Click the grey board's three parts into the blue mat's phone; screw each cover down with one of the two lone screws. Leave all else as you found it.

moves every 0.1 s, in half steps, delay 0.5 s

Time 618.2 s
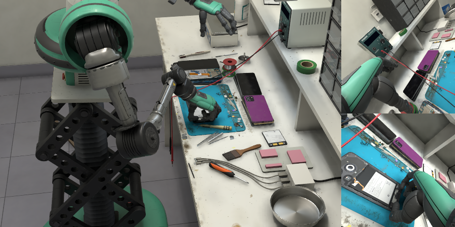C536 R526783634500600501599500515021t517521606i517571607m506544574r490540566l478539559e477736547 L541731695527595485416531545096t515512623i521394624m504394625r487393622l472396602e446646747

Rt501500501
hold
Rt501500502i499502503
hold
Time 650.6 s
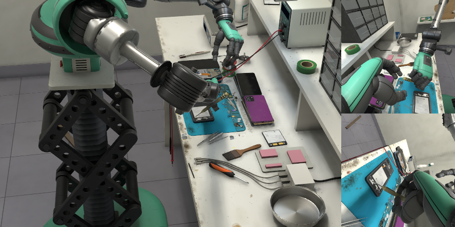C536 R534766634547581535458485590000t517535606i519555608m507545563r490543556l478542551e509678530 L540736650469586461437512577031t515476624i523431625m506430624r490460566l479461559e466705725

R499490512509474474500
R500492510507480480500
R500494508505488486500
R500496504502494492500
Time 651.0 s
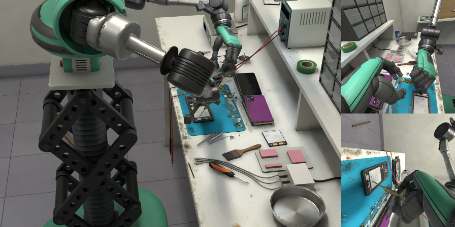C536 R534762638554564554435491576000t517535606i519555608m507545563r490543556l478542551e513673535 L540738649469587460437513577032t515476624i523430626m506429625r490460566l479461560e466706725

hold
hold
L498506496498500496500t500499500i500501500
L494512490498500494500m500501500
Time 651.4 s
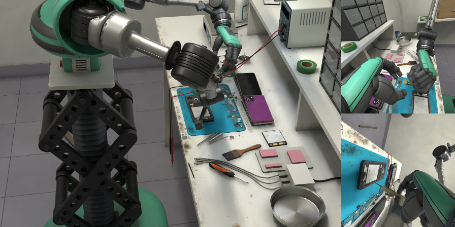C536 R534760641553551567422499563000t517535606i519555608m507545563r490543556l478542551e515672538 L540738650469587460437513577033t515477624i523429626m506429625r490460566l479461560e466706725

L493520482498498492500
L491524478498498492500
L491526480498498494500
L493526486
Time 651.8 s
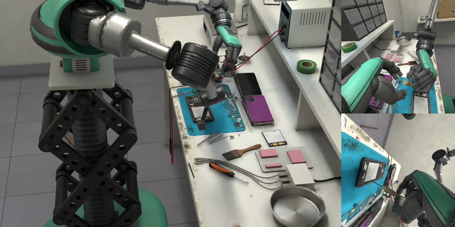C536 R534760641553549569421500561000t517535606i519555608m507545563r490543556l478542551e515672538 L540738649470587460437513577033t515477624i523429626m506429625r490460566l479461560e466706725

L494522492
L496514494
L496506496
L498502498
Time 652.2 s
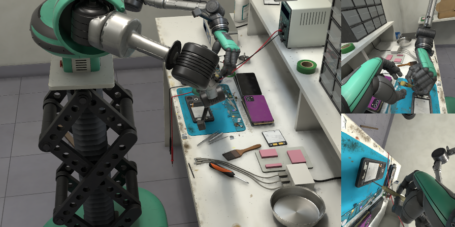C536 R534760641553550569421500561000t517535606i519555608m507545563r490543556l478542551e515672538 L539743646475588459437518576031t515476624i523430626m506430625r490460566l479461560e463709724

hold
hold
Lt500497500i500504500m500503500
Lt500492500i500509500m500508500
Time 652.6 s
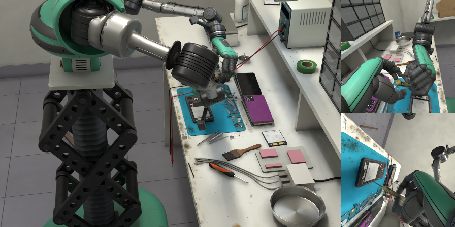C536 R534760641553550569421500561000t517535606i519555608m507545563r490543556l478542551e515672538 L538747644476588458437518575031t515476624i523430626m506430625r490460566l479461560e462710723

Lt500488500i500513500m500512500
Lt500495500i500504500m500503500
Lt500494499i500503499m500503499r500500499l500500499
Lt501490497i499505498m500504498r500500497l500500497
Lt501488496i499507498m500507498l501500497
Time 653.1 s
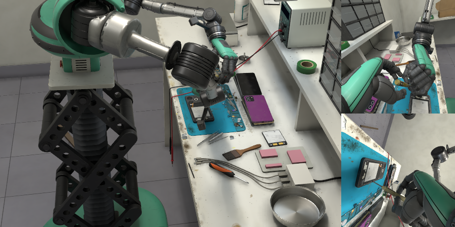C536 R534760641553550569421500561000t517535606i519555608m507545563r490543556l478542551e515672538 L537747644476588459437518575028t515475624i523432626m506431625r490460566l479461560e462710723

Lr500500497
Lr500500497l501499498
Ll500500498
Lt500495499i500504499m499501500r500500497l500500498
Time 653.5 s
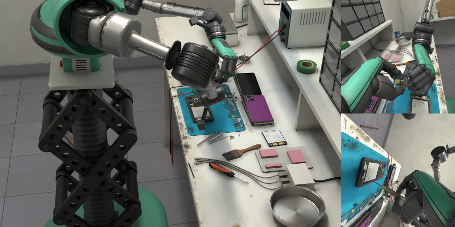C536 R534760641553550569421500561000t517535606i519555608m507545563r490543556l478542551e515672538 L537747644476588459437518575012t515466624i523440625m506439625r490460566l479461559e462710723

Lr500500497l500500498
Ll500499498
Rt501505498i501496498 Lt500494498i499504499m500502499r500499497l500499498
Rt500502499i500498499
Rt500499500i500501500
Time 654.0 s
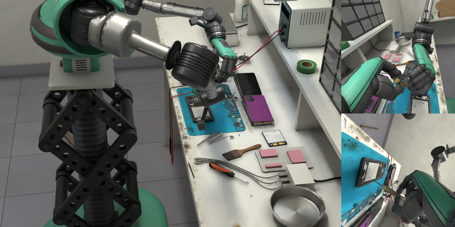C536 R534760641553550569421500562000t518535606i519555608m507545563r490543556l478542551e515672538 L537747644476588459437518575007t516464623i523442625m507442624r490460561l479460555e462710723

Rt500498500 Lt501493498i499505498r499499499l500499498
Rt500497500i500502499 Lm500502499r499499499
Rt500497500i500502499
Rt500494501i499507500m500500502r500499501l500499501 Lt502493498r500499499
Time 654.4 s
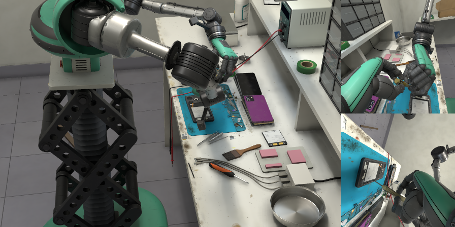C536 R534760641553550569421500561000t518535606i519555608m507545563r490543556l478542551e515672538 L537747644476588459437518575007t515464624i524442625m506442624r491459558l479459553e462710723

Rt499492500i498511500m500499506r500500503l500499504 Lt502492498i499505499
Rt499495500i499509500r500499504l500499503 Lm500503499r500499499
Rm500500506r500497505l501498504
Rt500501500m500500506r500498506l501498503 Li499506498
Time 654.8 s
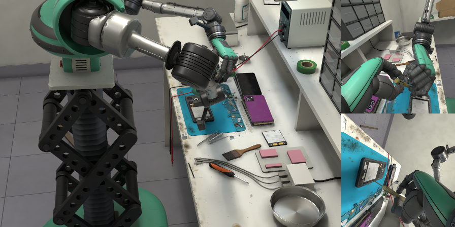C536 R534760641553550569421500561004t518532606i519557608m507545563r490543556l478542551e515672538 L537747644476588459437518575006t515464624i524442625m506442624r490458557l478458551e462710723

Rl501499503
Rr500501503
Rr500500502l500500502 Lt502491497
Li498506498
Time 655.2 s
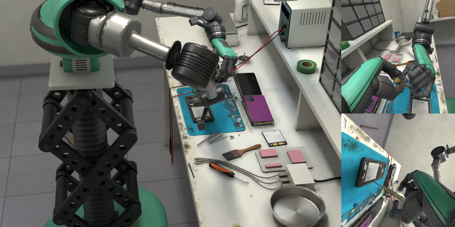C536 R534760641553550569421500561016t517525606i517567608m507544568r490542559l478540554e515672538 L537747644476588459437518575006t515463624i524442626m506442624r490457556l478458551e462710723

R498498498 Li498507498m500504499
R491490488
R479480475
R470472463
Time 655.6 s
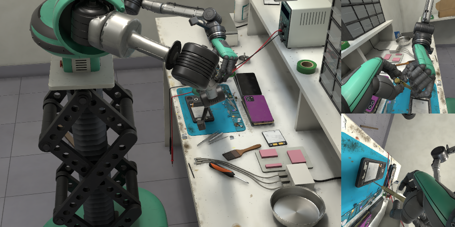C536 R534760641553550569421500561015t517526606i517568608m507544574r490541565l479539558e515672538 L537747644476588459437518575006t515463624i524443625m506443624r490457556l478458551e462710723

R468470458
R479480473
R492492490
hold
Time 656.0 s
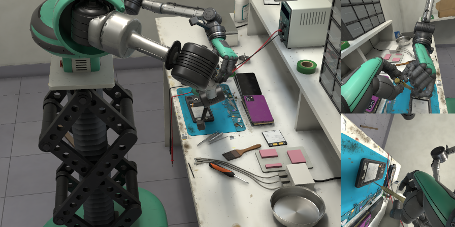C536 R532758640553550569421500561015t517526606i517568608m507544574r490540566l479539559e513671534 L538747644476588459437518575005t515463624i523443626m506443625r490457556l478458551e462710723

hold
R496498504504506504500 L490492508508496502500
R490496506510516510500 L479484515516494507500t503490497i499507497
R482494507513524517500 L467486522532500511500
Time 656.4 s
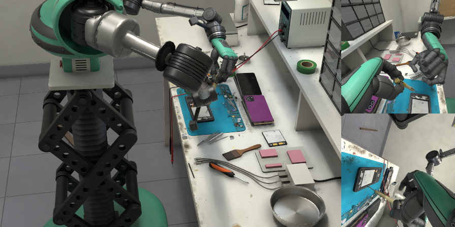C536 R527753633553549569421500562015t517526606i517568608m507544574r490540566l479539559e510668527 L537747643476588459437518575005t515463624i523443626m506443625r490457556l478458551e462710723

R480492509517530521500 L459494530547508516500
R479490511521536523500 L452500536557512519500
R479492513521538523500 L450504542561514519500
R477492513521538523500 L456512552565514519500
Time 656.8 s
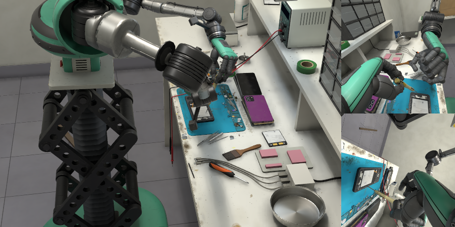C536 R527753633554549568423497564015t517526606i517568608m507544574r490540566l479539559e508671525 L536746645475589462435514575005t515463624i523443626m506443625r490457556l478458551e461708725

R477492515523540525500e418580490 L467520561565514517500
R479494517523540525500e434566503 L494534546555512515500
R481496521523540525500 L523548525542510510500
R483498521523540525500 L526548507524506507500
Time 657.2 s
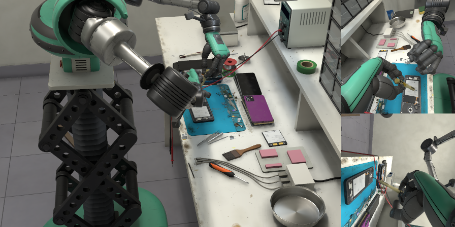C536 R523751636562551560443476578015t517526606i517568608m507544574r490540566l479539559e494687518 L526746653464593496440480577005t515463624i524443625m506443625r490457556l478458551e467702728

R485500521523542525500 L514536499510504502500
R483500525523542525500 L504520498
R483500527523540525500
R485502527521540527500
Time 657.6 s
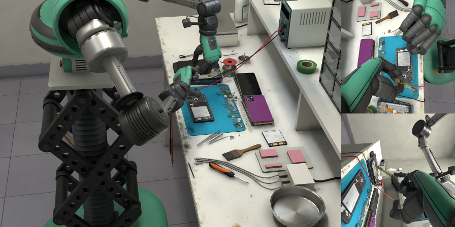C536 R518750639568554550473455585015t517526606i517568608m507544574r490540566l479539559e480702518 L522751665455581537450443565005t515463624i524443625m506443625r490457556l478458551e476700723

R487506527521540527500
R489508528523540525500
R491508530523540525500
R493508532521540525500 Lt504490497i498508497
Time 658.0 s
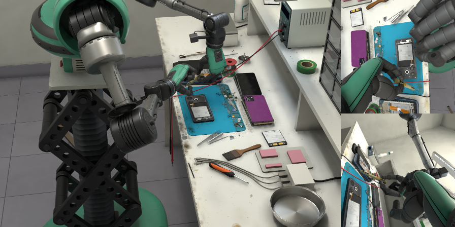C536 R515750643570560538509439579015t517526606i517568608m507544574r490540566l479539559e474712525 L525758666455577544453437562005t515463624i524443625m506443625r490457556l478458551e478701720

R493508532521540525500
R493508528519534523500
R493508524515528519500
R495506516511520513500
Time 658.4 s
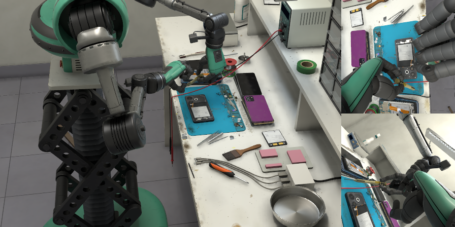C536 R513751649567569528543433560015t517526606i517568608m507544574r490540566l479539559e466722537 L525758666455577544453437562005t515463624i524443625m506443625r490457556l478458551e478701720

R498502510508514506500
R500500504504508504500
R500500502
hold
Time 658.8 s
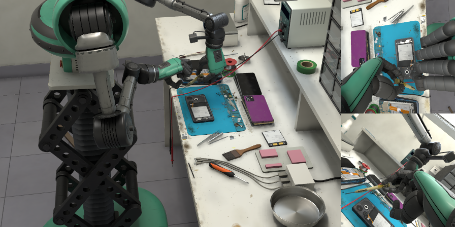C536 R511754655560577522569436535015t517526606i517568608m507544574r490540566l479539559e458729551 L525758666455578544453437562005t516464624i524443625m506444625r490457556l478458551e478701720

hold
L500502502
L498504506
L498506510t502490497
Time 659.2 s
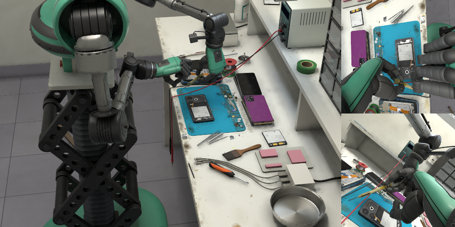C536 R511754657558579520575439525015t517526606i517568608m507544574r490540566l479539559e456730555 L525758666455578544453437562005t516464624i524443625m506444625r490457556l478458551e478701720

L498508510
L498508508
hold
L498502500
hold
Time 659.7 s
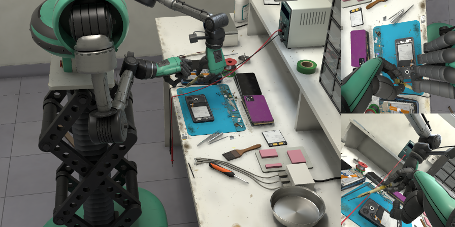C536 R511754657558579520575439526015t517526606i517568608m507544574r490540566l479539559e456730555 L525758666455578544453437562005t516464624i524443625m506444625r490457556l478458551e477701720

L500500500
hold
hold
hold
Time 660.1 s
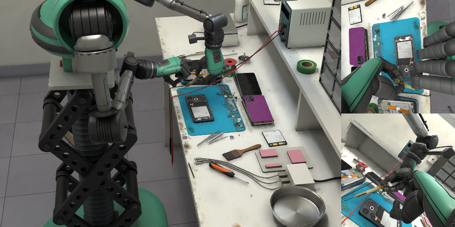C536 R511754657558579520575439526015t517526606i517568608m507544574r490540566l479539559e456730555 L524760668455578544453437562005t516464624i524443625m506444625r490457556l478458551e477701721

L498500500
L498502500
L498504502
L498504502
hold
L500500500
hold
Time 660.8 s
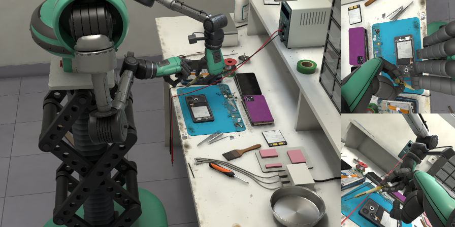C536 R511754657558579520575439526015t517526606i517568608m507544574r490540566l479539559e456730555 L524760668455578544453437562005t516464624i524443625m506444625r490457556l478458551e476701721

Lt501491497
L500496498
L502492498
L504488496
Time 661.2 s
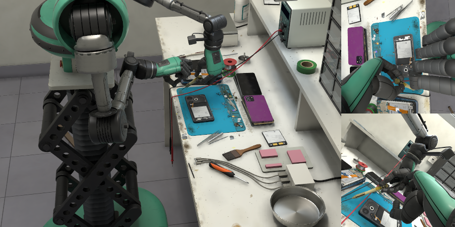C536 R511754657558579520575439526015t517526606i517568608m507544574r490540566l479539559e456730555 L524761668455578544453437562005t516464624i524443625m506444625r490457556l478458551e476702721

L504486496
L502490496
hold
hold
hold
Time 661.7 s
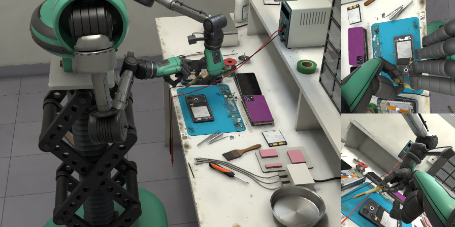C536 R511754657558579520575439526015t517526606i517568608m507544574r490540566l479539559e456730555 L524760668455578544453437562005t515464624i524443625m506444625r490457556l478458551e477701721

L494480504496500500500
L486460507490502498500
L473450513476504491500
L461450514463506486500
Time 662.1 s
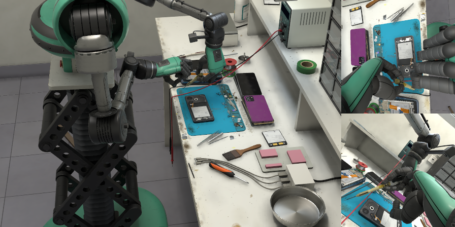C536 R511754657558579520575439526015t517526606i517568608m507544574r490540566l479539559e456730555 L525758667455578544453437562005t515464624i524443625m506444625r490457556l478458551e477701721

L461458514455506482500e416466574
L465470510451508480500
L474480509451508478500
R504496498 L480488509451508476500
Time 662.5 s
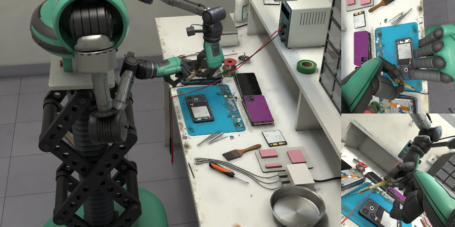C536 R511754657558579520575439526015t517526606i517568608m507544574r490540566l479539559e456730555 L522752668458583538452445568005t515464624i524444625m506444625r490457556l478458551e473699727

R516484491 L485496515451508476500
R533474481e523494483 L491504524451508474500
R559484473 L500514536453508472500
R581504470 L508520542457510468500
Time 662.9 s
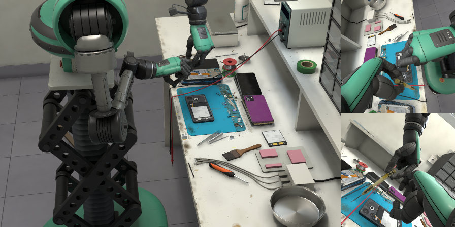C536 R511754657558579520575439526015t517526606i517568608m507544574r490540566l479539559e456730555 L515745669473596508451479584005t515464624i524444625m506444625r490457556l478458551e454691741

R587542476 L514526547457510468500
R581570484 L516528549457508468500
R567576489 L512526541463506470500
R552566492 L509522530471506477500
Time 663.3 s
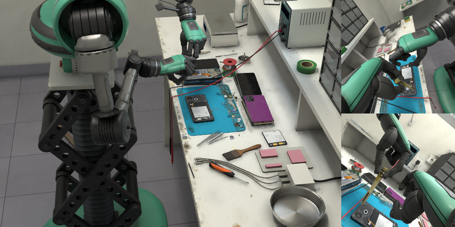C536 R518751653558579520575439526015t517526606i517568608m507544574r490540566l479539559e460729552 L514745673492596475456519588005t515464624i524444625m506444625r490457556l478458551e440682747

R536546496 L505520520483506485500
R522530497 L503522516492502494500
R510514496 L502514508498500498500
L500504502
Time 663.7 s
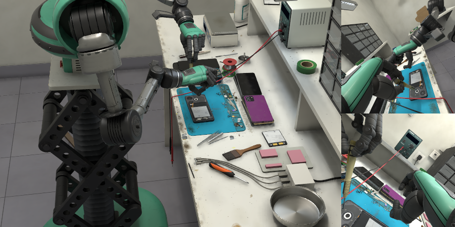C536 R535763650558579520575439526015t517526606i517568608m507544574r490540566l479539559e467727551 L518750682512584448469553579005t515464624i524444625m506444625r490457556l478458551e434689744

R500500500
hold
L500502500
L500508506494500498500
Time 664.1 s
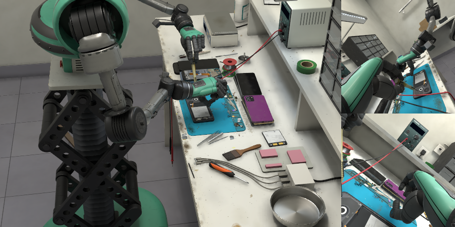C536 R541771649558579520575439526015t517526606i517568608m507544574r490540566l479539559e469727553 L519754685516578440475562574005t515464624i524444625m506444625r490457556l478458551e434696741

L498514508486500495500
L498512506t503491498i498507498m500503498
L500508502496500500500
hold
hold
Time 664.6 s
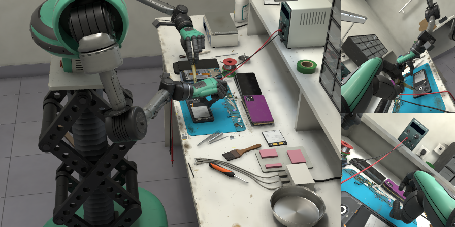C536 R541771649558579520575439526015t517526606i517568608m507544574r490540566l479539559e469727553 L519754685516578440475562574005t515464624i524444625m506444625r490457556l478458551e434697740

hold
L494502500
L488502501t502492497i499506497m500502499
L490502502e490504496
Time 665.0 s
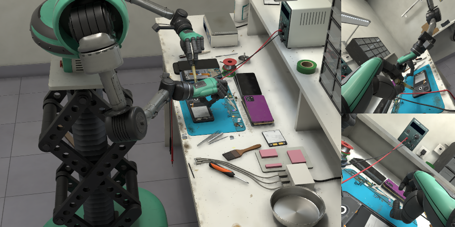C536 R541771649558579520575439526015t517526606i517568608m507544574r490540566l479539559e469727553 L519756686518574435476567570006t515464624i523443625m506444624r490457556l478458551e434700738

Li499506498e494510492
Lt502491497
L500502500t502490497i499507498
hold
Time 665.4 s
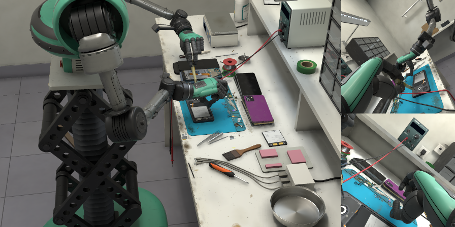C536 R541771649558579520575439526015t517526606i517568608m507544574r490540566l479539559e469727553 L517757686518574435476567570006t516464624i523443625m506444624r490457556l478458551e434699738

hold
hold
hold
hold
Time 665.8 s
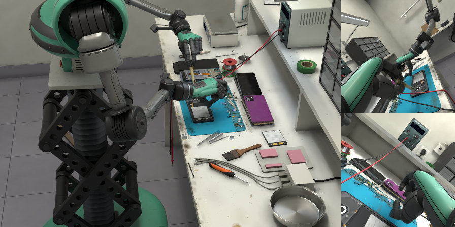C536 R541771649558579520575439526015t517526606i517568608m507544574r490540566l479539559e469727554 L517757687518574435476567570006t516464624i523443625m506444624r490457556l478458551e433700737

L502500498
hold
hold
L502500500
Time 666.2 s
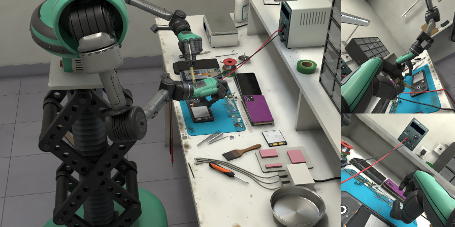C536 R541771649558579520575439526015t517526606i517568608m507544574r490540566l479539559e469727554 L517757687518574435476567570005t516464624i524443625m506444624r490457556l478458551e433700737

hold
hold
hold
hold
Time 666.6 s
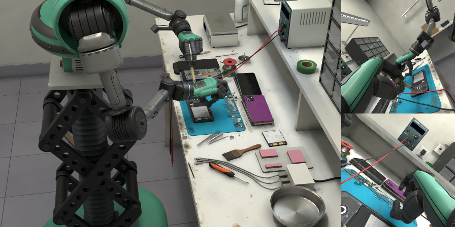C536 R541771649558579520575439526015t517526606i517568608m507544574r490540566l479539559e469727554 L517757686518574435476567570005t516464624i524443625m506444624r490457556l478458551e433701737

hold
hold
hold
hold
